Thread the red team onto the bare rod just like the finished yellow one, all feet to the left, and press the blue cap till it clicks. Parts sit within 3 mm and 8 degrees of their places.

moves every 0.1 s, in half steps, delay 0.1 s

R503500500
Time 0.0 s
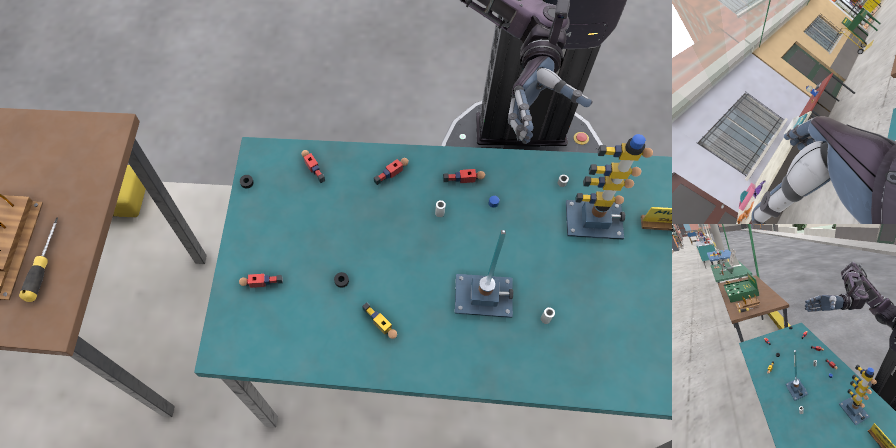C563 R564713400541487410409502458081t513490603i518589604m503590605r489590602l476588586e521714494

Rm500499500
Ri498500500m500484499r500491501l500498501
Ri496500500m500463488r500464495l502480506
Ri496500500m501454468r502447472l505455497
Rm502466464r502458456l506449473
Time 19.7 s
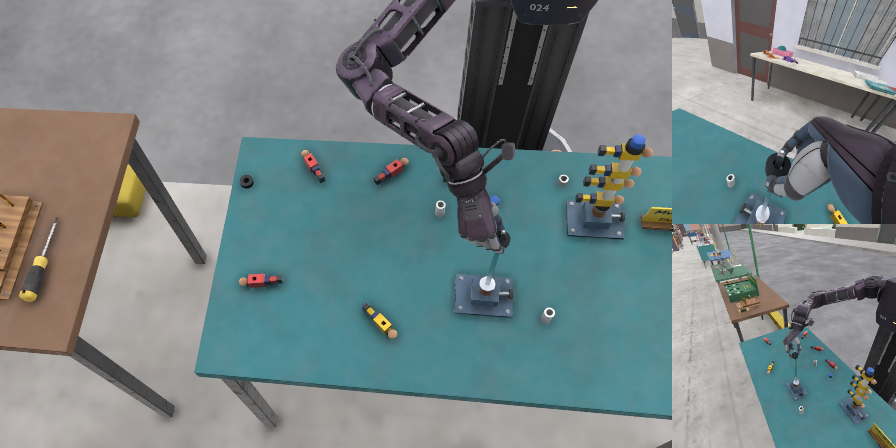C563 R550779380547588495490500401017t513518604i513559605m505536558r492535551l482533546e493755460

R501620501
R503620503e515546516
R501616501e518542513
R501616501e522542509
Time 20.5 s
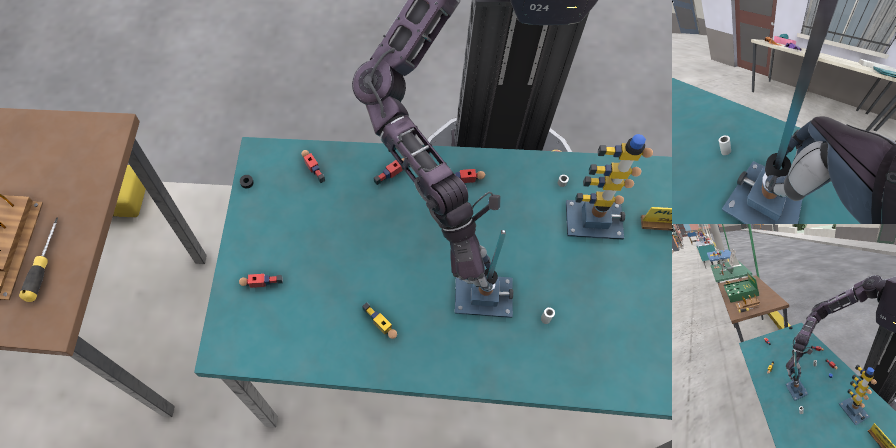C563 R550823380547588495490500400017t513518604i513559605m505536558r492535551l482533546e501773464

R501522501
hold
hold
hold
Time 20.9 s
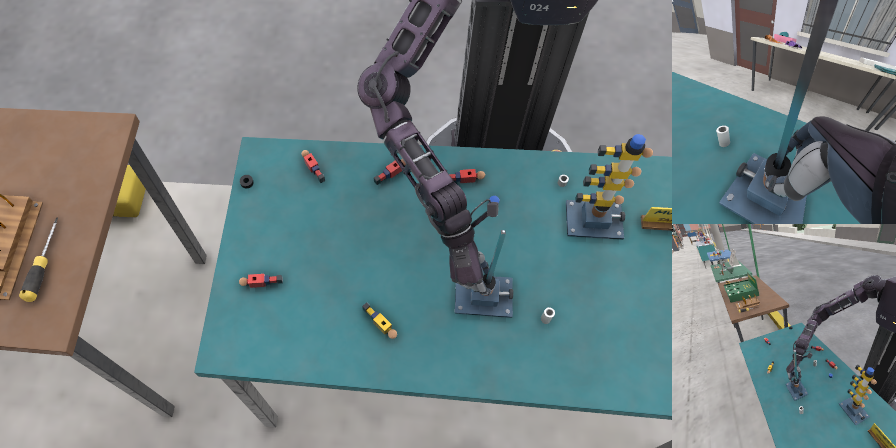C563 R550828380547588495490500401017t513518604i513559605m505536558r492535551l482533546e502774465

R501496501t501504500i500497499
Rt500501500i500499500
Rt500499500i500501500
R503496500t500497500i500503500
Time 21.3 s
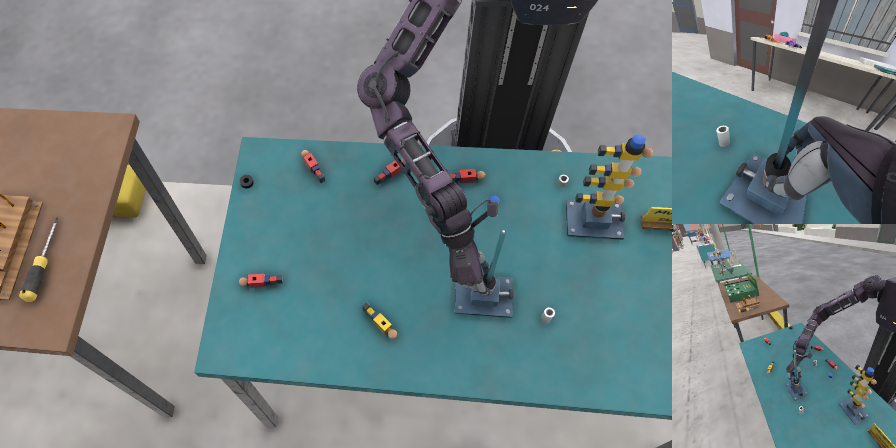C563 R550827380547588495490500401017t513518605i513560605m505536558r492535551l482533546e502774465

Rt500495500i500505500
Rt500495500i500506500m500500502r500500502l500500501
Rt500497500i500504500m500500503r500499503
Rm500500503l500500502
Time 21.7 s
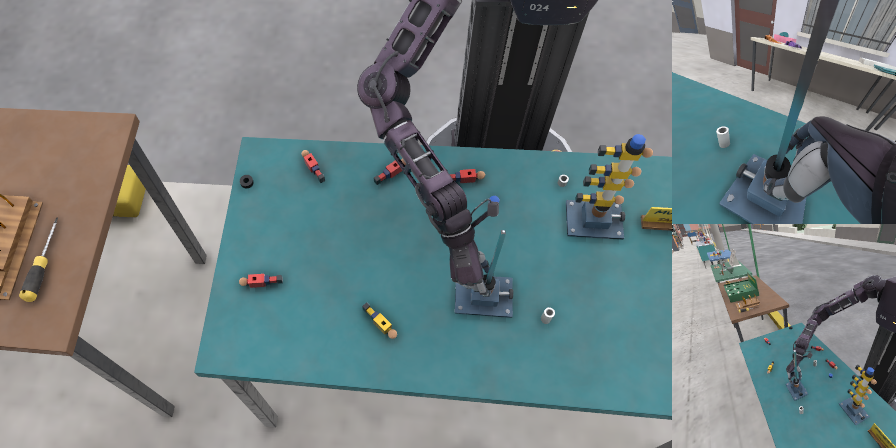C563 R550827380547588495490500401024t513514604i513565605m505536558r492535551l482533547e502774464

R490494504t500494500i500506500m500500503r500499502
R470486509r500500502
R456482529500498503500t500495500l501500501
R458486561501494504500
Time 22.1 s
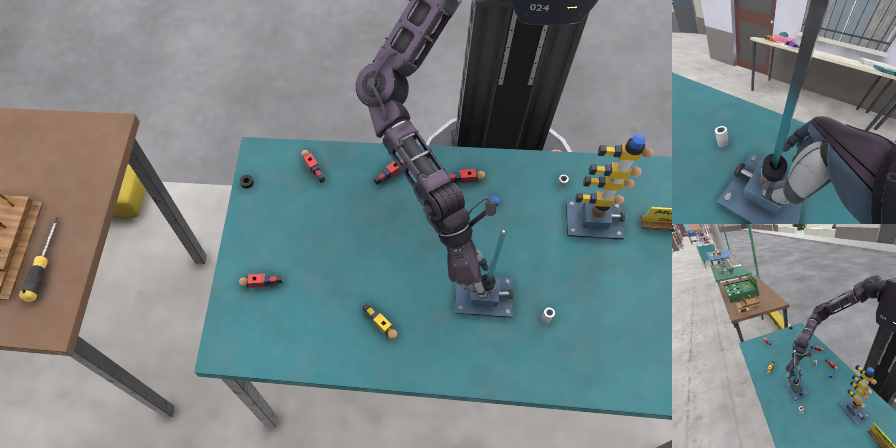C563 R546825381547588495490500401033t513508605i513571606m505536562r492534555l482533549e498772467

R472494591501490507500l500500501
R489502606500488508500l500500501
R500508612500488508500
R504512613501490507500e456486571
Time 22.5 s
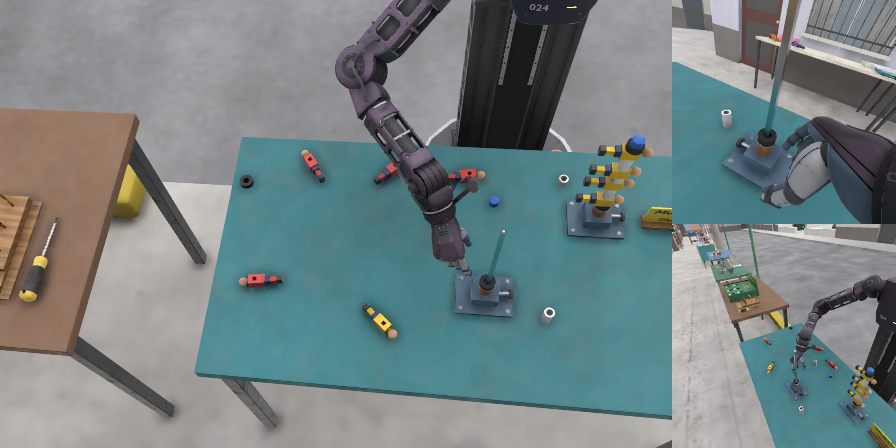C563 R541825395543590497495500400035t513506605i513572605m505536562r492534555l482533550e490771476

R504514613501492504500
R506514612500494503500
R507516613501494501500
R507516613501496501500
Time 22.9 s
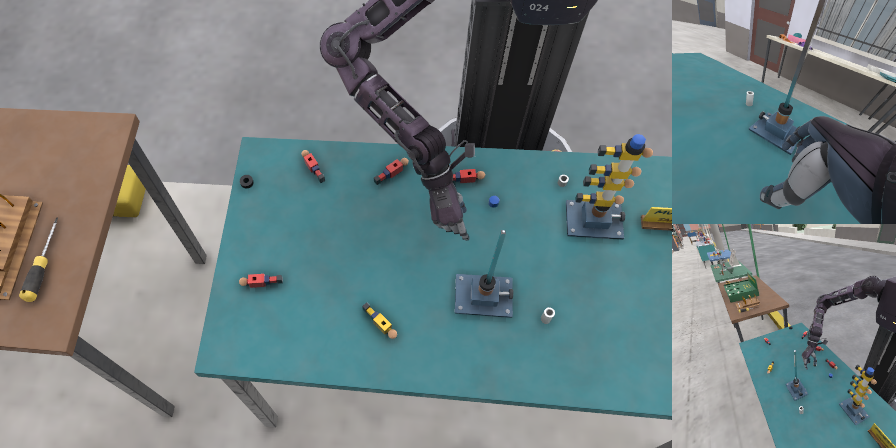C563 R542828419540592499501499400035t513506605i513572605m505536562r492534555l482533550e481768494

R508520612501496501500
R510522611
R513526602501496501500
R516528591
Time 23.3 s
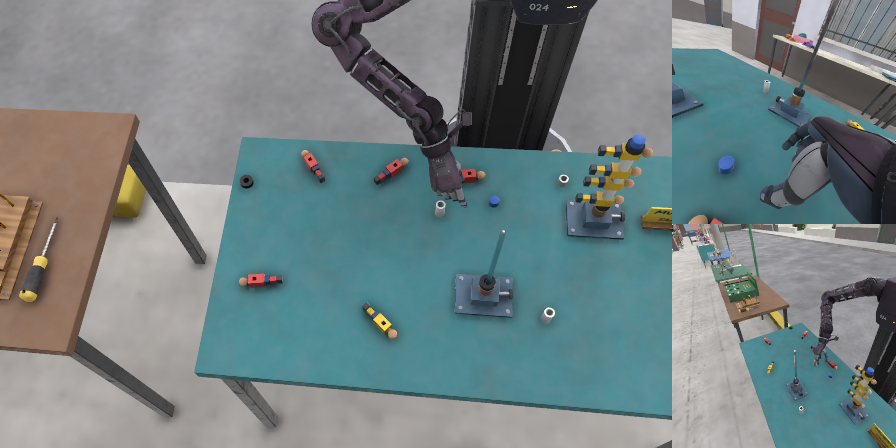C563 R543831438539592501503500400035t513506605i513572605m505536562r492534555l482533550e479767504

R517530569
R517530545500498500500
R515524522
R508514509
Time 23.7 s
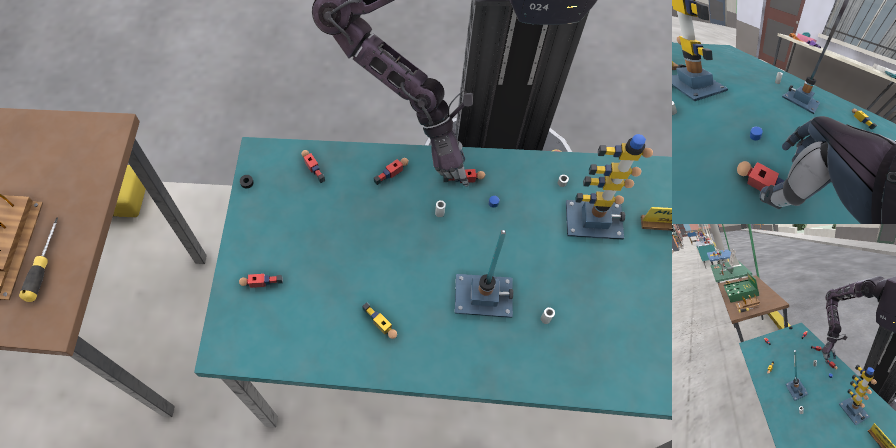C563 R546837453539592501504500400035t513506605i513572605m505536562r492534555l482533550e480769513

R504504502
hold
hold
hold
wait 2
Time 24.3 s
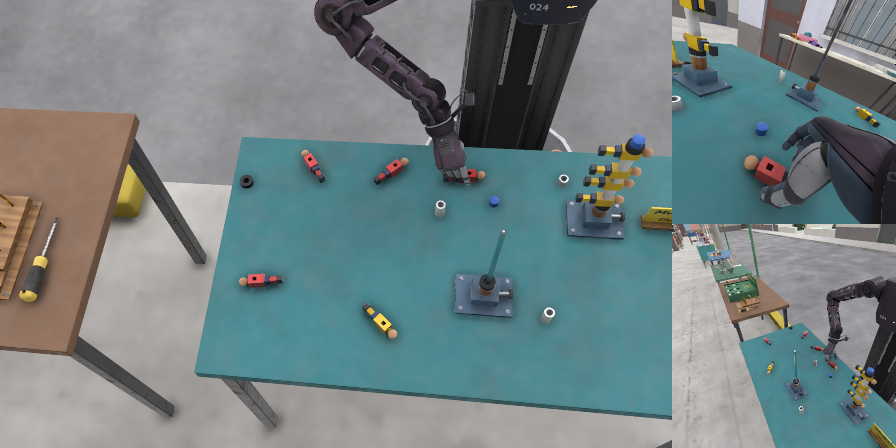C563 R546838453539592502505500400035t513506605i513572605m505536562r492534555l482533550e480769514

R500502497
hold
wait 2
R506518497t500506500i500495500
R510534499500502500500t500512500i500488500
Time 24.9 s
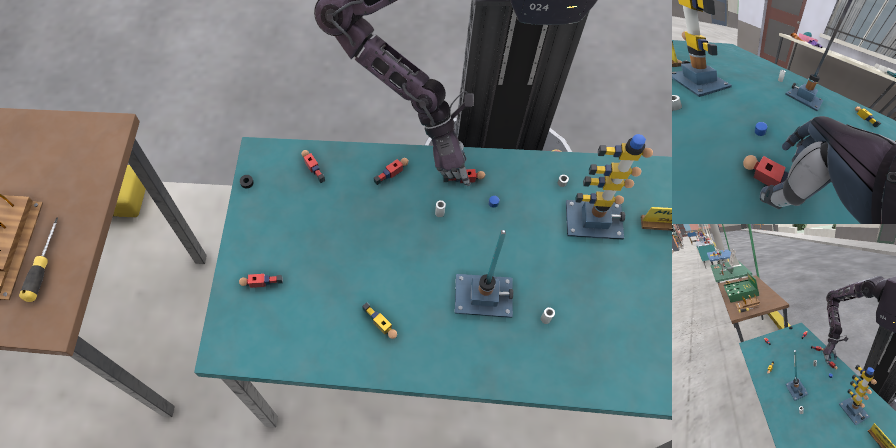C563 R546838453538592502504500400035t513506605i513572605m505536562r492534555l482533550e481770514

R510536499t500511500i500488500
R506522500t500510500i500488500
R501510499t500510500i500494500
Rt500509500i500494500
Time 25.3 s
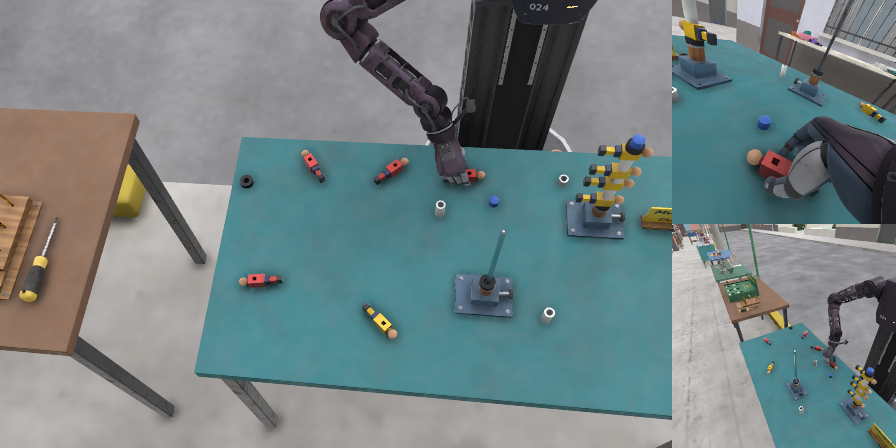C563 R547844453539592501504500400017t513518605i513559606m505536562r492534555l482533550e483774514

Rt500504500i500495500
Rt500500499i500498499
Rt501507498i501491497m500500499r500500499l500500499
Rt501515495i502486495m500500497r500500497l500500498
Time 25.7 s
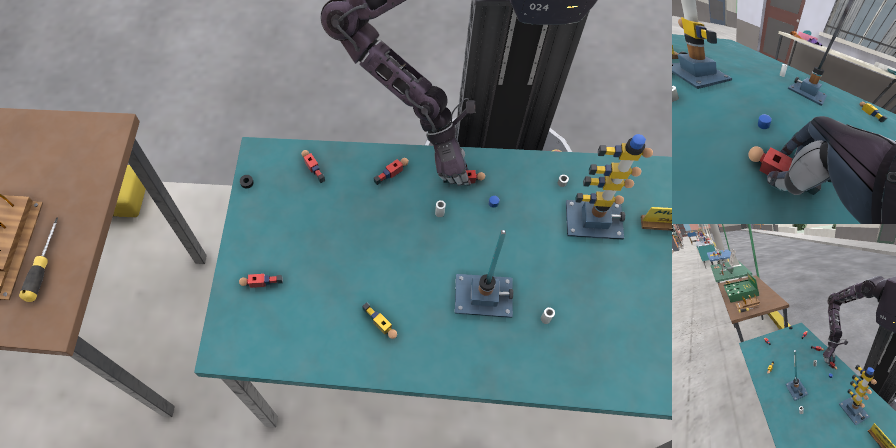C563 R547844453539592501504500400010t513523605i513554605m505536562r492534555l482533550e483774514

Rt502520493i503482493l501500498
R501486499m500500497l501500498e493488493
R500462494m500500497r500500498l501500498e483476488
R497436479t502518494r500500498e475462476
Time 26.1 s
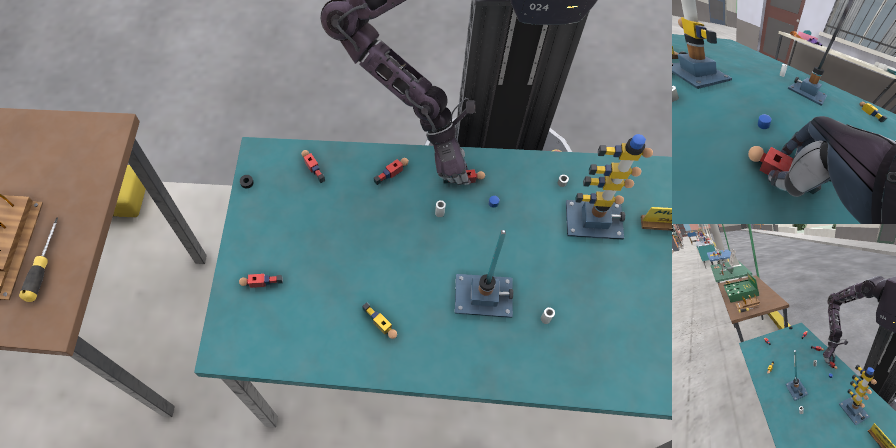C563 R547843453539592501504500400007t513525604i514553605m505537559r492534553l483533547e482772513

R493416454500502500500i502482493m500500497r500500498l500500498
R488404434
R487402422500502500500m500500497r500500498l500500498
R486406417500502500500
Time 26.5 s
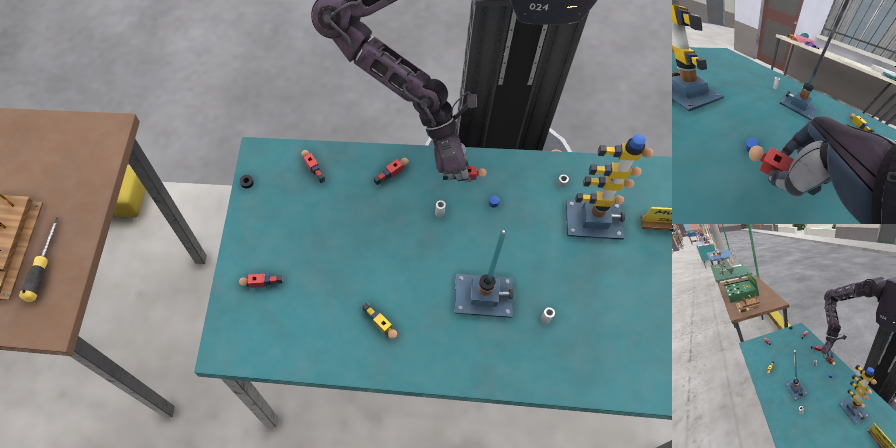C563 R545827444538592501503500400007t513525604i513553605m505537556r492534550l482533545e477764506

R486408415
R483408414500502500500m500501499r500501498l500501499
R485410416500502500500
R486410415
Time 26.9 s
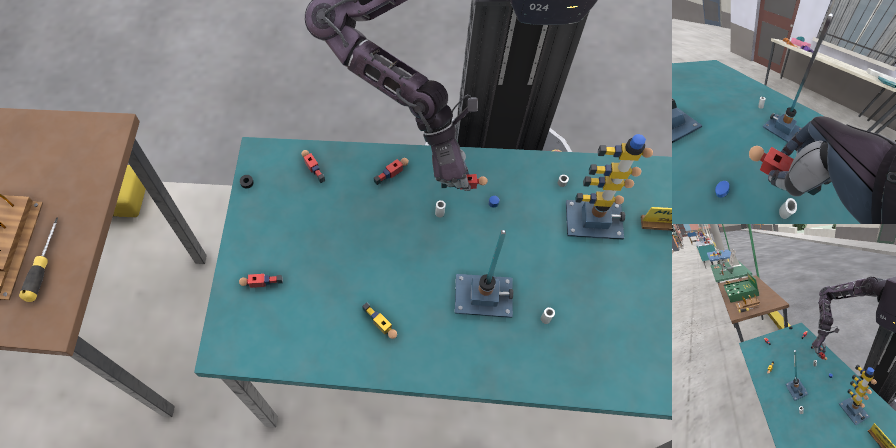C563 R543811430538592500502500400007t513525604i513553605m505537554r492534549l482533544e476760498

R486412415500502500500
R486410415
R488408413500504500500m500500499r499501499l500501499
R489410415
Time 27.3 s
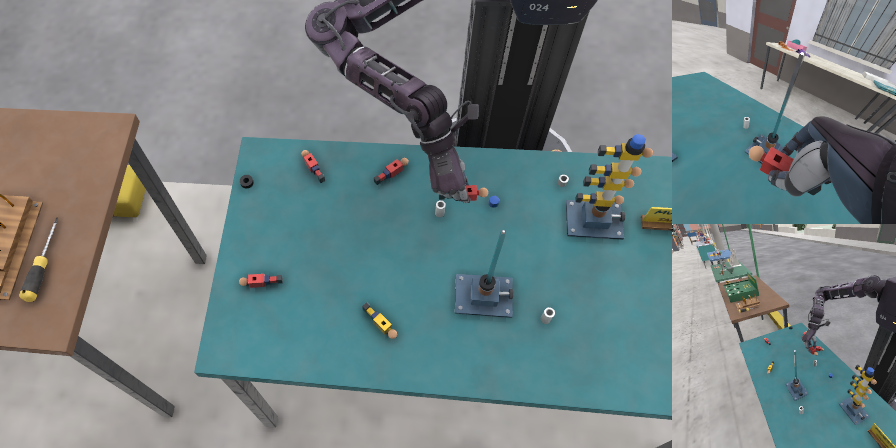C563 R539792411538592500500500400008t513525604i513553605m506538553r492535548l482534543e479756484

R489408415
R490408416497502500500
R493408416497504500500
R500416421500508500500e535466426
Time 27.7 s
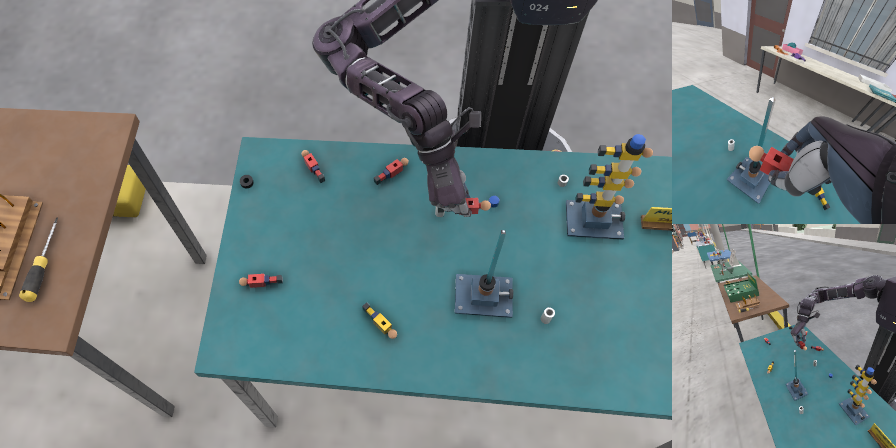C563 R537775395539592499499500400008t513525604i513553605m506538552r491536547l482535543e484753471

R511430424500514500500e535454429
R522454439499514501500e529456446
R533474462499512501500e521466464
R530488483499506501500e512478481
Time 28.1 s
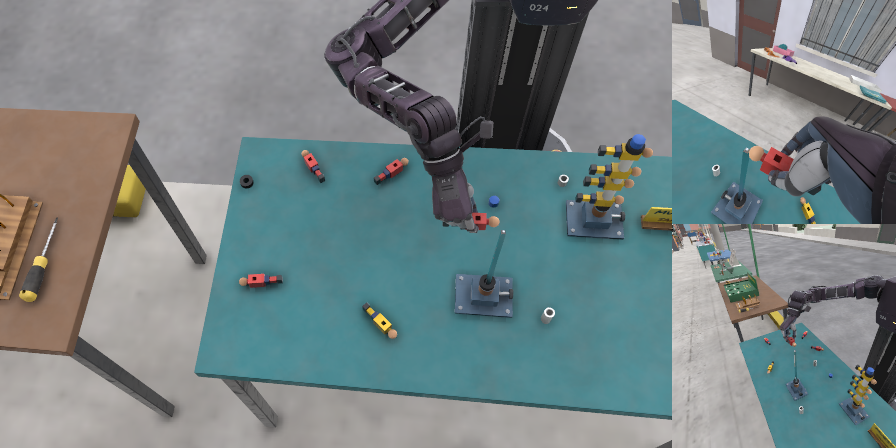C563 R539763381539592497491500400008t513525604i513553605m506538552r491536547l482535543e490745459

hold
hold
R503500503
hold
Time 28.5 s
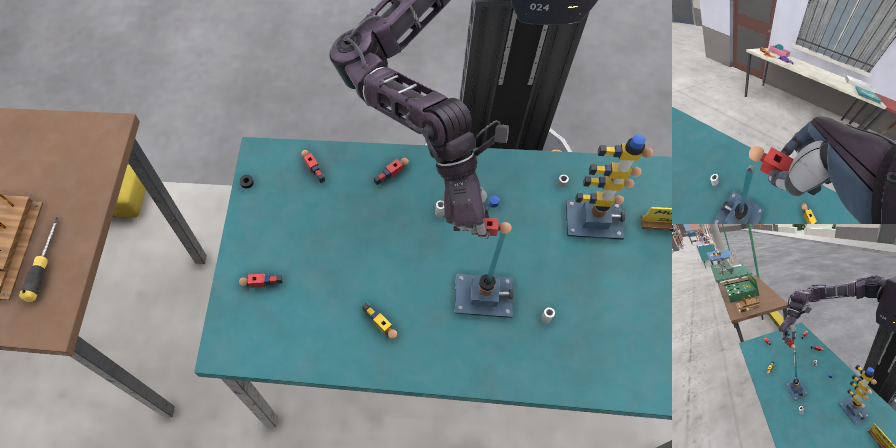C563 R542762380538592496489500401008t513525604i513553605m506538552r491536547l482535543e491743458

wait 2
R503498503
R503498506
hold
R503498503
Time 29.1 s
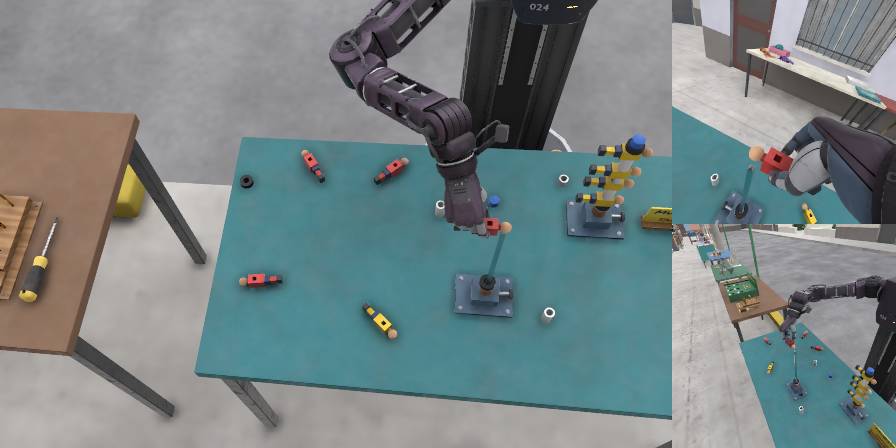C563 R542762380538592496489500401008t513525604i513553605m506538552r491536547l482535543e491744458

hold
hold
R517498503501500504500
R530498505501500507500e509486486
R538502506501500507500e510484485
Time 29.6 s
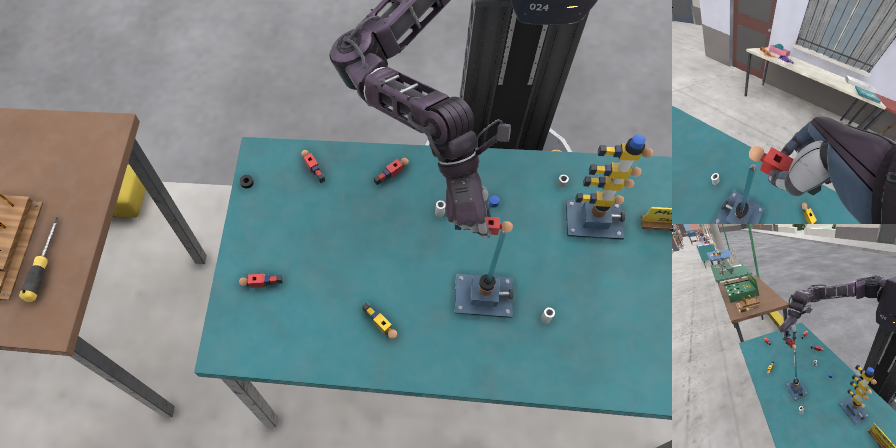C563 R544762381536593496489500401008t513525604i513553605m506538552r491536547l482535543e492743457

R534504504500500506500e509482486
R524510505
R514514503500500503500
R507516502
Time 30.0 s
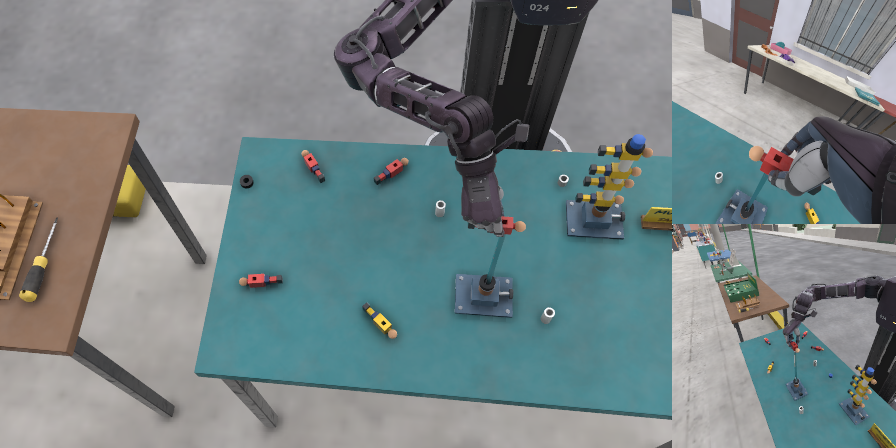C563 R549764381534594496489500401008t513525604i513553605m506538552r491536547l482535543e493741455

R504518502
R503524503
R503534503
R503562503
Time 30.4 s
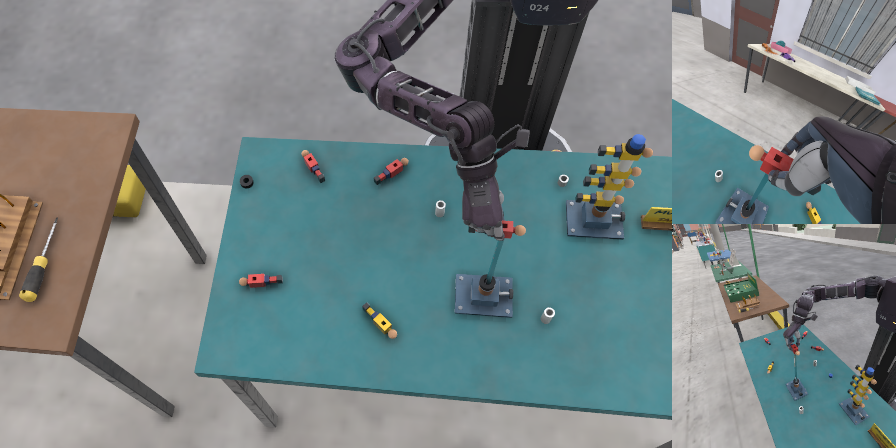C563 R549769381533594496489500401007t513525604i513553605m506538552r491536547l482535543e493744456

R503588503
R501612504
R503624503
R503628503
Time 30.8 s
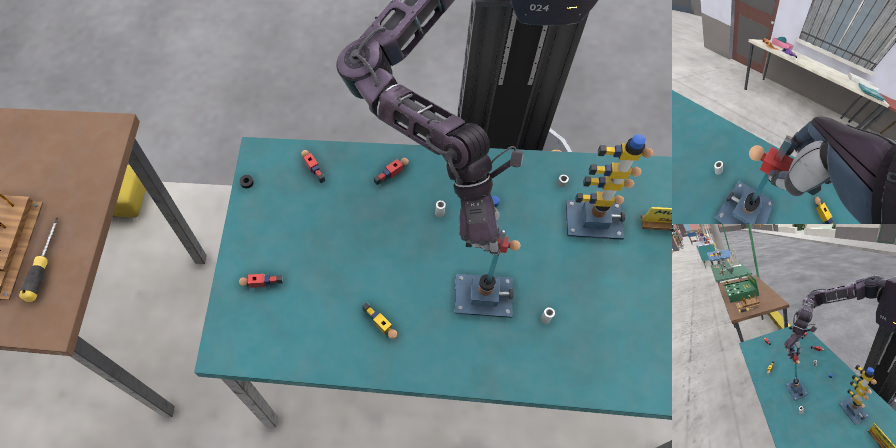C563 R549788381533594496489500401007t513525604i513553605m506538552r491536547l482535543e494753458

R503626503
R501626504
R501618504
R501600504
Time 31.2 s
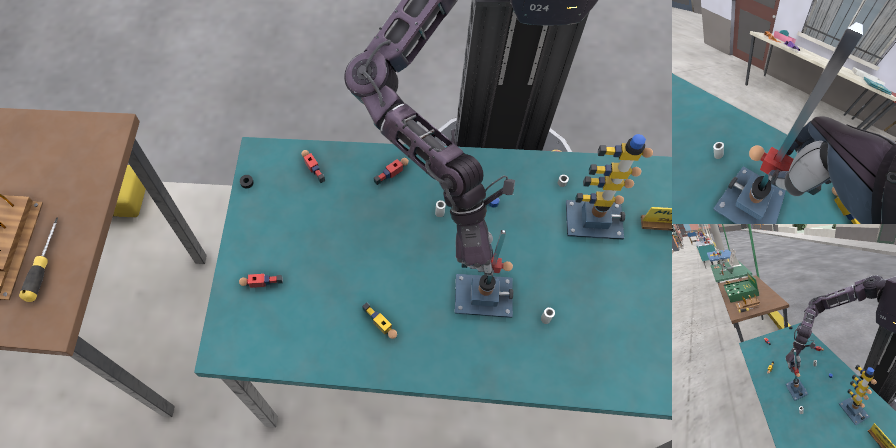C563 R549812381533594497490500401007t513526604i513554605m506538552r491536547l482535543e497764461

R503572503t501517494r500501500
R503546503
R503528503
hold
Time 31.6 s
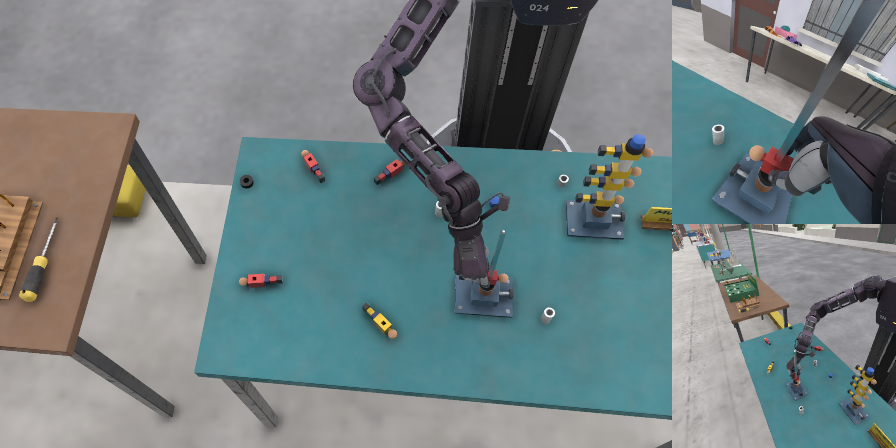C563 R549822381534594496489500401007t512526604i513554605m506538552r491536547l482535543e500768461

R500504503
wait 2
R500498503t501509497i502490497
R500496503t499500500i500499500
Rt500498500i500502500
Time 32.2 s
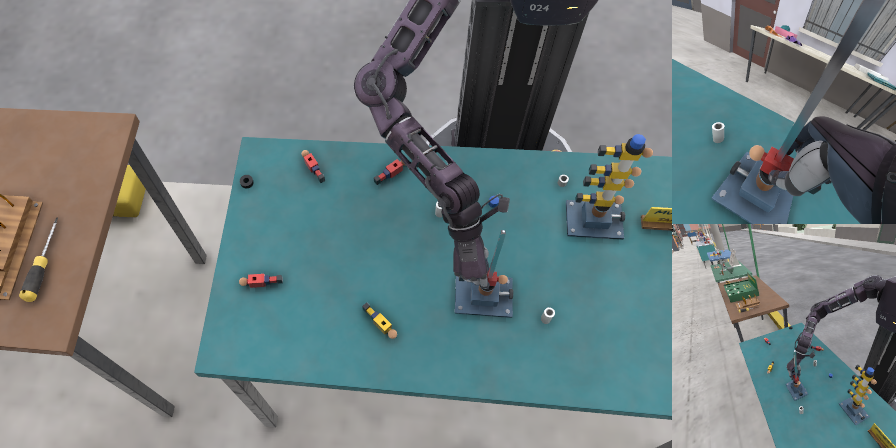C563 R549823381533594496489500401008t512525604i513555605m506538552r491536547l482535543e500769462

Rt500496500i500503500
Rt500493500i500505500m500499502r500500501l500500501
Ri500506500m500499506r500500503l500498504
Ri500503500m500499507r500499504l500499503
